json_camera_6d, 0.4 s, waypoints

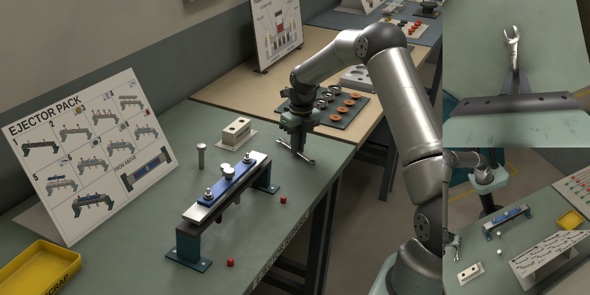R 223 5 1539, -1 86 50, 86 -25 45, 12. Camera 795, 1 -86 -50
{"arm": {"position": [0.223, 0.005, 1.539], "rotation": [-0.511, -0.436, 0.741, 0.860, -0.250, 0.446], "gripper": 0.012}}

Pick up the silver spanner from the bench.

{"arm": {"position": [0.212, -0.009, 1.482], "rotation": [-0.532, -0.430, 0.729, 0.847, -0.261, 0.464], "gripper": 0.000}}
